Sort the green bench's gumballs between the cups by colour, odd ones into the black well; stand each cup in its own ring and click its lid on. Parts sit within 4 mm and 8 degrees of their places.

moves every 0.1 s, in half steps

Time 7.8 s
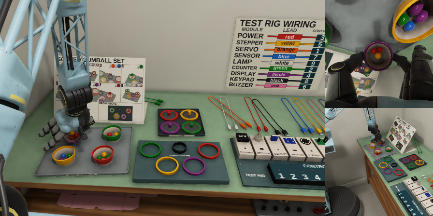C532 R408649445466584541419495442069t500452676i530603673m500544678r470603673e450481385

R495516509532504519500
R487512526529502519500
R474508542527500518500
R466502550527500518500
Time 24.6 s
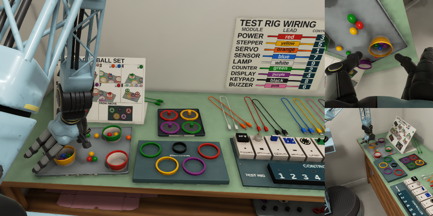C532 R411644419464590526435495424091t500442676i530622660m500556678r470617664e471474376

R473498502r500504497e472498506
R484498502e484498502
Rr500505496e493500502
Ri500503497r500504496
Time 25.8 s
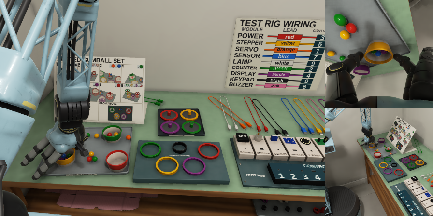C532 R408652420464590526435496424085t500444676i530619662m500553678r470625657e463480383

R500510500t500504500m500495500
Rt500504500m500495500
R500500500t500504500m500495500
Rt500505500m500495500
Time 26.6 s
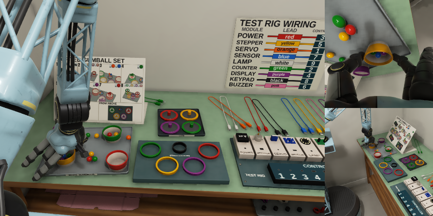C532 R408654420464590526435496424073t500450676i530620662m500546678r470624657e462481384

R502484504496502496500t500510499i500495504m500484498r500493506
R502476507491508492500t500511499i500492506m500484497r500492506
R500478508484514485500i500492506r500492506
R500482511478518479500i500492505r500492506
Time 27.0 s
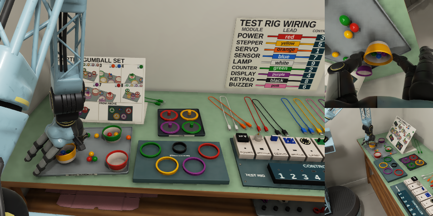C532 R409650421473594521430495429070t500450676i530612667m500544678r470613666e457476381

R503484514475522477500t500511499i500492505r500492505
R505486515474522475500i500492505r500492505
R506488514472522477500i500492505r500492505
R505490515473522480500i500493504r500492505e438504502
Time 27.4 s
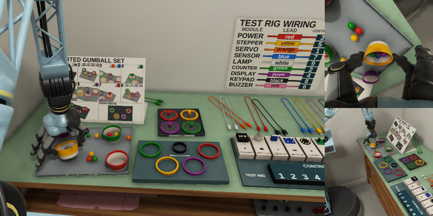C532 R410648423488599508420495440070t500450676i530603673m500544678r470605671e443473379

R506492514473522480500r500493504e447512510
R505494515471520481500e457522517
R509496517470520482500
R509498517468522484500i500498501r500498501
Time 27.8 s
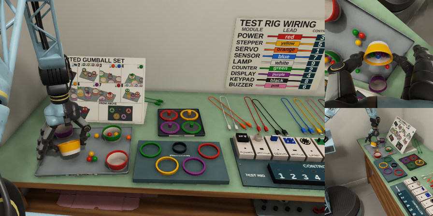C532 R412646426502599486410495456070t500450676i530599675m500544678r470598675e435477382

R509498517468522484500
R508502515467522485500
R509504517468522487500
R510504515469520490500
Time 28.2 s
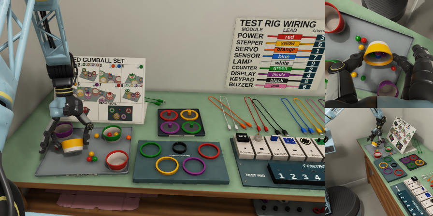C532 R414646429507593463404496472070t500450676i530598675m500544678r470597676e432487390

R510506515467520491500
R512508514467522491500
R512512514466522492500
R510514512467522494500
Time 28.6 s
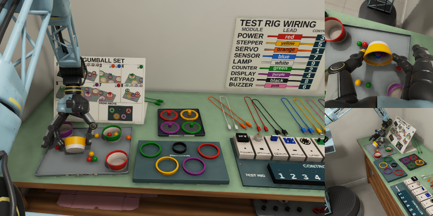C532 R416648431505581442401496487070t500450676i530598675m500544678r470597676e433501398

R509520511467522497500
R506520497467516497500
R504518479465508497500
R502510458466502498500
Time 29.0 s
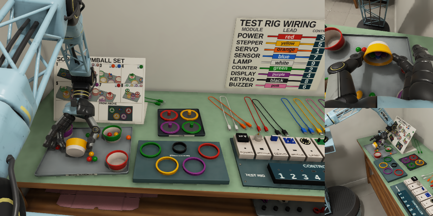C532 R417650430500568426400497497070t500450676i530598675m500544678r470597676e435518405

R504506440466500498500
R504500438469500498500
R503498448473500499500
R502498466482500499500
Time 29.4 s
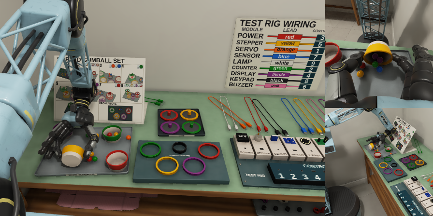C532 R418650417501549413400498498070t500450676i530598675m500544678r470597676e436526407

R502498483
hold
hold
hold
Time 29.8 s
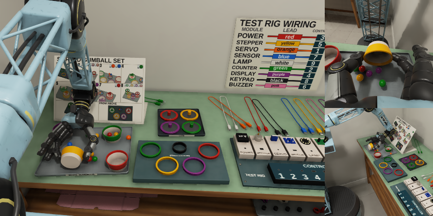C532 R418650416501547412400498498070t500450676i530598675m500544678r470597676e436527408

R497496500504498501500
R493492499510494501500e483466489
R487490496521488501500
R480492495531484502500
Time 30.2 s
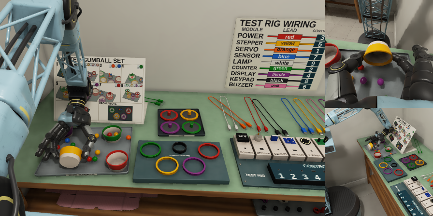C532 R416649416505556417400498492070t500450676i530598675m500544678r470597676e433521406

R479490494536482506500
R479488494537482507500
R480488495537482507500
R479488496537482507500
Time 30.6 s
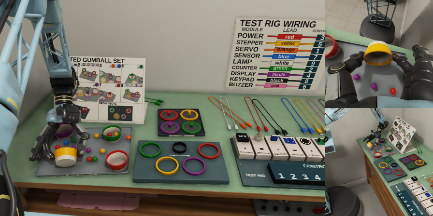C532 R412648415511573433402497480070t500450676i530598676m500544678r470597676e429503399

R480490495537480510500
R479490494536480512500
R480492492534482513500
R481494493534482513500
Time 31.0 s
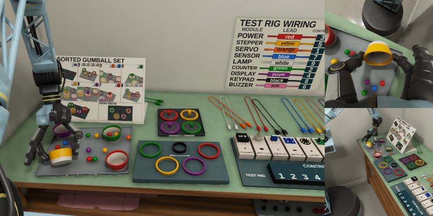C532 R408647414512590457406496465070t500450676i530598676m500544678r470597676e427488390

R483496492534482516500
R480496492534482516500
R483498492533482517500
R483500492533482517500
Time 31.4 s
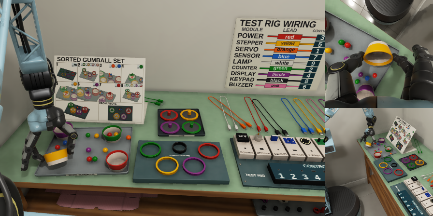C532 R404647413505598481413496452070t500450676i530598676m500544678r470597676e427477382

R484502493532482519500
R484502493532482522500
R484506493530482523500
R487508493530480523500
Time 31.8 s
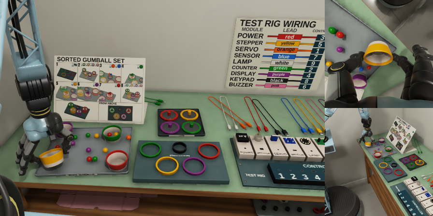C532 R400648412492600503420495440070t500450676i530598675m500544678r470597676e430471377

R487512493529480522500
R487516493528482523500
R491520495528482526500
R496524496525482526500
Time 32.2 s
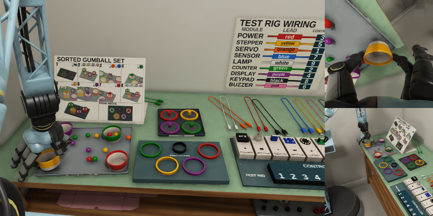C532 R397650412476595518429496430070t500450676i530598676m500544678r470597676e435473379

R500522497519486521500
R500516497513492515500t500509499m500488498
R500512500506496508500t500503500m500496500
R501508499t500499500m500501500
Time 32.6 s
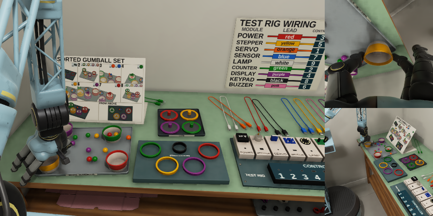C532 R396654412464590525435495424071t500450676i530598676m500545678r470597676e442478384

R503506500
Rt500499500
Rt500499500m500501500
R500500500t500496500m500503500
Rt500492500i500509495m500509500r500509495
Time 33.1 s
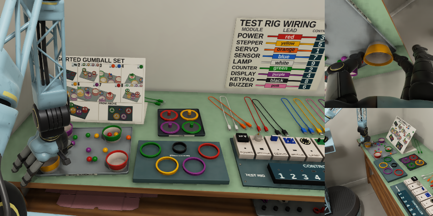C532 R397654411464590525435495424075t500448676i530598676m500547678r470597676e443479384

Rt500490500i500516491m500511500r500516491
Rt500489500i500516490m500511500r500516490
Rt500492500i500512491m500509500r500513491
R500498500i500506495
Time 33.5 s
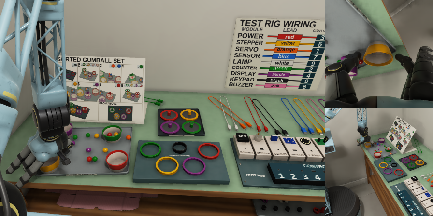C532 R396654411464590525435495424096t500438676i530613667m500558678r470612667e443479384

R500496500t500498500i500507495r500508493
R501488501m500501500r500506495
R501472501e518478481
R507458507497500497500t500505500i500507493m500498500r500509492e525464468
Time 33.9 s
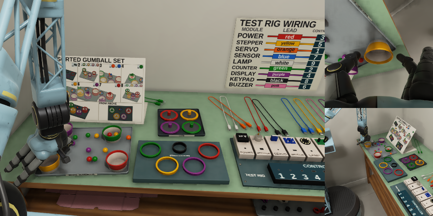C532 R396652412464590525435495425103t500436676i530618662m500562678r470616664e444477382

R525448523490504488500m500495500e529454458
R542450543481508479500
R555466555475510474500t500499500i500502498m500498500
R564486560471510473500t500503500i500499501m500494500r500503497
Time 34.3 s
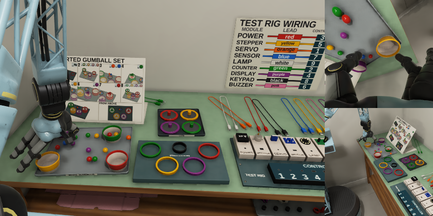C532 R404643419477596516431496428095t500440676i530624657m500558678r470620661e450469375

R565498565469510471500t500499500i500501500m500499500r500505496
R567502566469512471500
R565502565469512471500t500501500
R564504566469510471500r500504496
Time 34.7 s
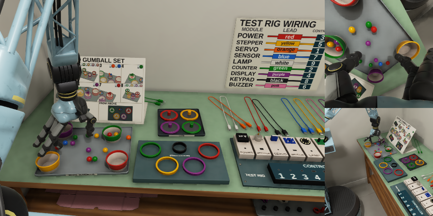C532 R418643431496600496425495434093t500440676i530625656m500556678r470622659e454476381

R567504566468510473500
R565506565468510473500
R564506563470510474500r500504496
R560506559471510475500r500503497
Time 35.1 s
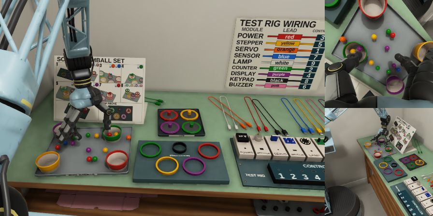C532 R432643444513596474420495441092t500441676i530625657m500556678r470621660e452489391

R555506552474508478500
R548506545477506481500
R536506534483506484500
R528504526487504488500r500503497
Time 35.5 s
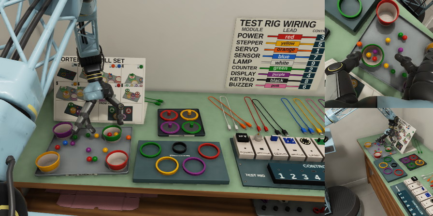C532 R442644453522588458416496446092t500441676i530625657m500556678r470621661e449504400

R519502518491502492500
R512502511494502495500
Rr500503497
hold
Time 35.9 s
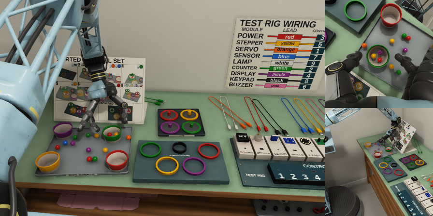C532 R445644455525585453415496447092t500441676i530625657m500556678r470619662e448510402

Rr500503497
Rr500506494
R500504500500502500500
R500520500500510500500
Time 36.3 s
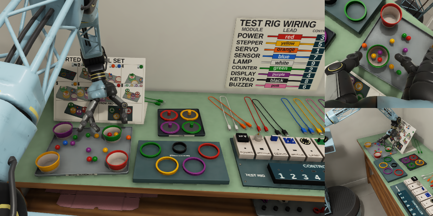C532 R445644455525585453415496448092t500441676i530625657m500556678r470618662e448510402

R501536501500516500500t500502500m500498500
R503546500500514500500t500504500m500495500
R501540499500508500500
R500526497t500503500m500495500
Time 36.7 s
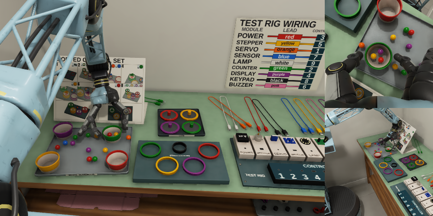C532 R445652455521585451410497456086t500443676i530625657m500553678r470619662e449517405

R499516499t500503500m500495500
Rt500504500m500495500
Rt500504500m500495500
Rt500504500m500495500
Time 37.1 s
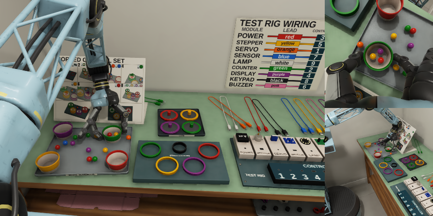C532 R445654455521585451410497456077t500447676i530625657m500547678r470619662e449518405

Rt500505500m500495500
Rt500505500m500495500
Rt500502500m500497500
R500496500501502501500t500505499i500497503m500491498r500503497
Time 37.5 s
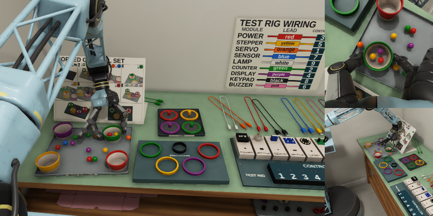C532 R445654455521585451410497456073t500449676i530625657m500545678r470619662e449518405

R500486497503504503500t500509499i500493506m500485497r500499501
R500478494507506504500t500510499i500491508m500484497r500495504
R498476490517510508500t500511499i500492506m500484498r500494504
R498480487524516512500i500492506r500494505
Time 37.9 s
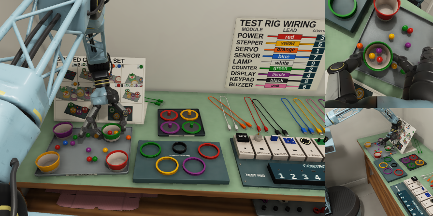C532 R444651454516588456409496460070t500450676i530616664m500543678r470614666e452511402

R498482487530518515500i500492506r500494504
R497484486532518513500i500492505r500492505
R494486486533518512500
R494488483533520512500
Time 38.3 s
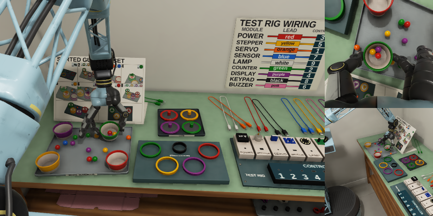C532 R443648452504597475404496471070t500450676i530606671m500543678r470605672e459495394

R495490485531520510500i500494503r500496502
R497492483533518509500i500493504r500496502
R494494483534518508500
R494496483533518506500i500495502r500496502
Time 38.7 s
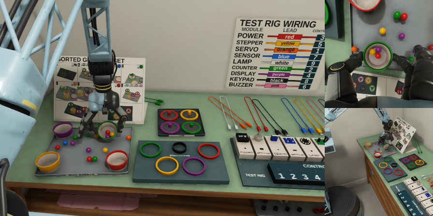C532 R442647449496600498401496483070t500450676i530600674m500543678r470601674e461483386

R494496483534518505500
R491498483533518503500i500497501r500497501
R490500482534518502500
R490502482534518502500i500498501r500497501
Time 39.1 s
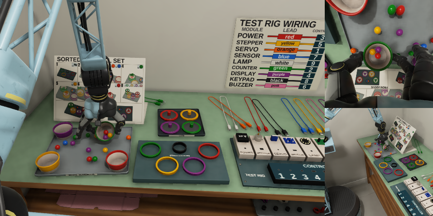C532 R440647446495597522400495496070t500450676i530596676m500543678r470597675e454476381

R490504485534518499500
R491506483532518498500e398500500
R490510485534518496500
R494512486535518495500
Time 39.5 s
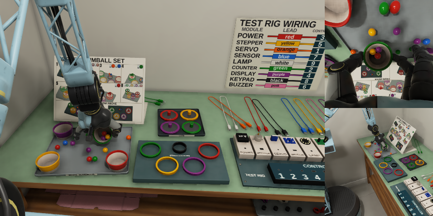C532 R438648444499589545400495508070t500450676i530595676m500543678r470595676e436475381

R493516490534518493500
R494518497534516493500
R500516514534510491500
R508512532534504491500
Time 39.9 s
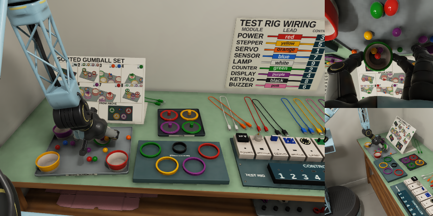C532 R438650444508576564402495518070t500450676i530595676m500543678r470595676e419483385

R510508551534500491500
R513504559532500492500
R511500555528500494500
R507498542522500494500
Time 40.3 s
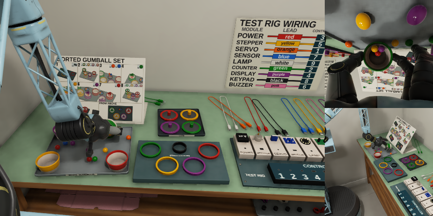C532 R440650454511562578402496517070t500450676i530595676m500543678r470595676e413495391

R503500523
hold
hold
hold
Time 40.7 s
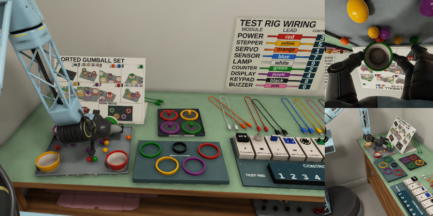C532 R441650458513556582402497517070t500450676i530595676m500543678r470595676e411498393

hold
hold
R500496500497500500500
R501492501490500502500
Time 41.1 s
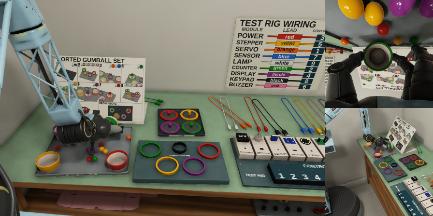C532 R441650458513556582402497517070t500450676i530595676m500543678r470595676e411498392

R503492503477498503500
R504492504468496505500
R504490507462496505500
R506486508459496505500
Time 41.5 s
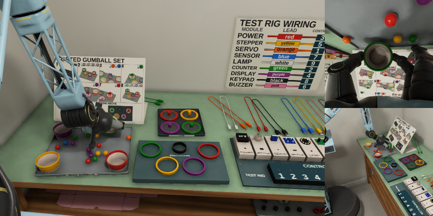C532 R441649459510571569401498516070t500450676i530595676m500543678r470595676e418488388

R507484507456496505500
R510486507456494505500
R509490508456494505500
R507494510458494504500
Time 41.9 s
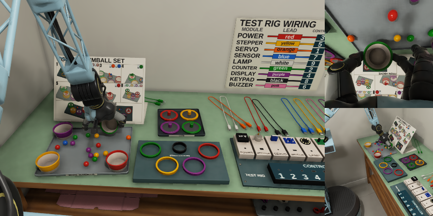C532 R442647459506587549401499513070t500450676i530595676m500543678r470595676e431479384

R507496510458494504500
R506498508458494504500
R507502510458496504500e563528521
R505506510458496504500e545540528
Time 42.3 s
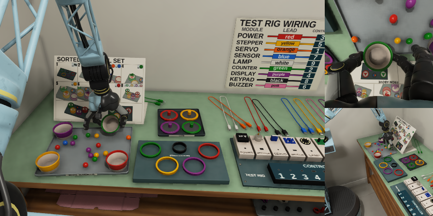C532 R444647461502598518400501508070t500450676i530595676m500543678r470595676e445481386

R500510508459494503500
R500510508459494503500
R502512507458494501500
R502516507459494500500
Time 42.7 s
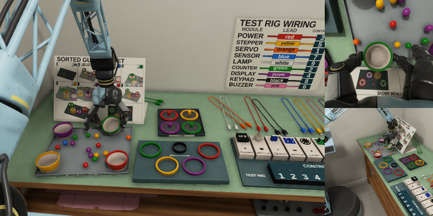C532 R444649461501599489400501504070t500450676i530595676m500543678r470595676e450493393

R499518507459492500500
R497518506460494498500
R497516506466494498500
R499516504474496498500
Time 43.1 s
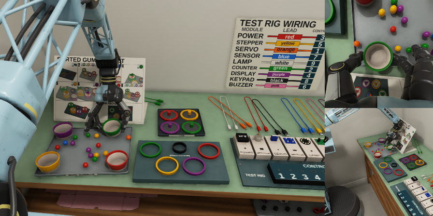C532 R444652462503594465400502499070t500450676i530595676m500543678r470595676e449510402

R499512501482498499500
R500508500487498499500t500508499m500488498
R500506500t500503500m500496500
R500506500t500499500m500501500
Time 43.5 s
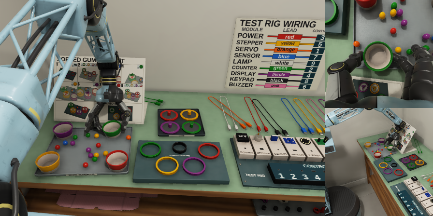C532 R444654462504589454400503496071t500450676i530595676m500544678r470595676e448518405

hold
Rt500499500
Rt500499500m500501500
R500500500t500496501m500503500
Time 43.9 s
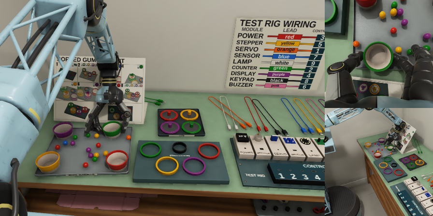C532 R444654462504589454400503496073t500449676i530595676m500545678r470595676e448518405

Rt500487501i500510495m500509500r500510495
Rt500483501i500519490m500512500r500519489
Rt500485500i500520488m500513500r500520488
R500496500t500491499i500515490m500509500r500516489
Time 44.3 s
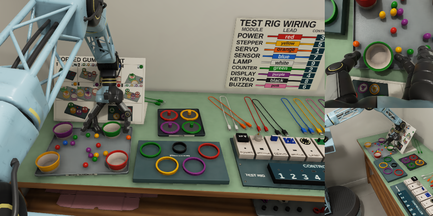C532 R444654462504589454400503497100t500434677i530613667m500557678r470612667e448519405

R500494500i500506495r500512491
R500488500t500499499i500506495
R500486500t500503499i500508493m500500499r500505496
R498480496503500500500t500506500m500496500
